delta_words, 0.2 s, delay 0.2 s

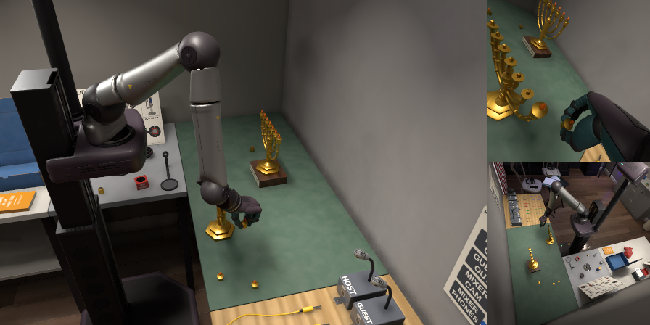R 6 847 862, 2 100 1, 75 -2 66, 10, tips 15 33 123, 24 58 125, 6 59 125, -10 42 56, -22 42 51. Base. Camera 1024, 0 58 82, 100 0 0

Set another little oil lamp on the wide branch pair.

R left 13 up 103 away 27 tipaway 1 cw 3 tipright 1 close 10t501513496i498492498m500495498r500499501l500500500
